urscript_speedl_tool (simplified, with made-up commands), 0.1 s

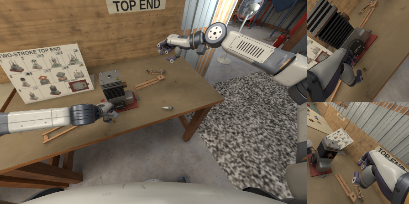R 51 274 507, -45 87 21, -78 -50 37, 11, tips 18 29 107, 18 65 108, 6 44 74, -10 41 66, -21 39 59. L -229 521 322, 0 100 2, -3 2 -100, 13, tips 17 -27 107, 17 -67 108, 6 -43 74, -10 -40 66, -21 -39 59. Base. Head 0 50. Camera 565, 0 77 64, 100 0 0

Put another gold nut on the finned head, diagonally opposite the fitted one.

right: speedl(in_tool([0.000, 0.000, 0.000, 0.00, 0.00, 0.00]), a=5)
right: rq_move(226)
right: set_thumb([0.000, 0.000, 0.000])
right: set_index([0.000, 0.000, 0.000])
right: set_middle([0.000, 0.000, 0.000])
right: set_ring([0.000, 0.000, 0.000])
right: set_little([0.000, 0.000, 0.000])
left: speedl(in_tool([0.006, 0.001, 0.070, 0.00, 0.00, 0.13]), a=5)
left: rq_move(220)
left: set_thumb([0.000, 0.000, 0.000])
left: set_index([0.000, 0.000, 0.000])
left: set_middle([0.000, 0.000, 0.000])
left: set_ring([0.000, 0.000, 0.000])
left: set_little([0.000, 0.000, 0.000])
set_base([0.000, 0.000, 0.00])
set_head([0.00, 0.00])
